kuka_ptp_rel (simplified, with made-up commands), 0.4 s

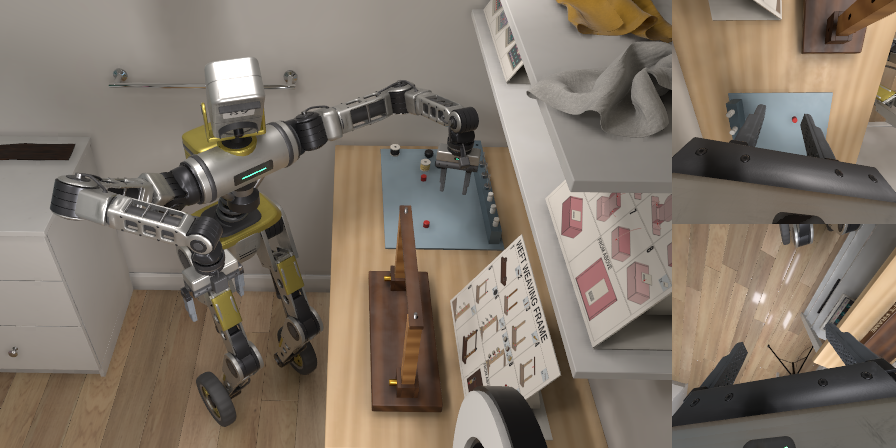R joints -24 129 35 113 -55 81 -140, 376 -275 288, 0 0 -100, 0 100 0, 110. L joints 114 82 -97 94 -81 102 -39, 395 456 259, 7 -8 -99, -79 -61 -1, 50. Torso joints 403. Base. Camera 1310 -662 1437, -58 45 -68, 61 79 0

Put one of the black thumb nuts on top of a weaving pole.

L: PTP_REL {A1 -2.50, A2 15.88, A3 0.90, A4 4.57, A5 -5.85, A6 -0.41, A7 -16.99}
